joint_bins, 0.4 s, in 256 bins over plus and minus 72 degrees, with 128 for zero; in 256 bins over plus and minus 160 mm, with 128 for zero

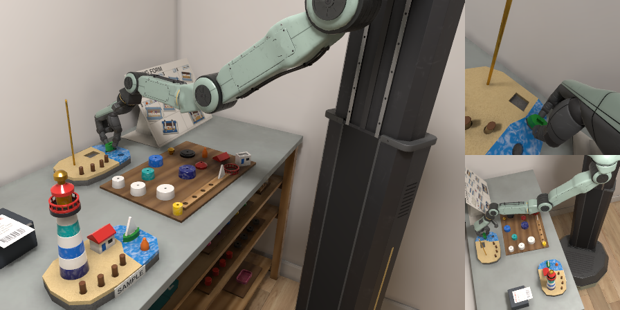R joints 73 46 43 10 -53 -17, 349 -725 63, 0 0 -100, 51 -86 0, 9, tips 20 36 148, 21 73 150, 8 54 76, -13 52 68. Torso joints 702. Base. Camera 692 549 634, -51 -74 -43, -84 54 6

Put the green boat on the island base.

128 129 123 129 132 127 0 128 128 128 128 128 128 128 128 128 128 128 128 128 128 128 128
